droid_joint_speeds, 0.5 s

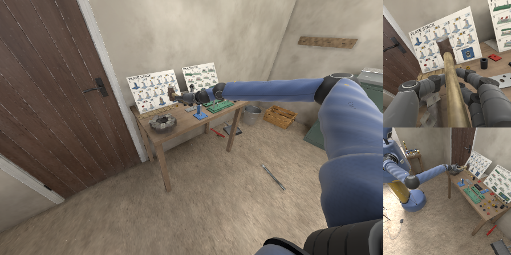R joints 98 51 -106 107 -15 -23 -143, 988 -145 966, 80 45 -40, 30 -87 -38, 4, tips 0 -10 173, 15 27 181, -15 5 174. Torso joints 552. Base. Head -14 38. Camera 142 -27 1380, 76 -19 -62, -24 -97 0

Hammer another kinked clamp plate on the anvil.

[-0.22, -0.06, -0.08, -0.14, 0.29, 0.00, -0.20, 1.00, 0.000, 0.000, 0.000, 0.000, 0.000, 0.000, 0.000, 0.000, 0.000, 0.004, 0.000, 0.000, 0.000, 0.00, 0.00]
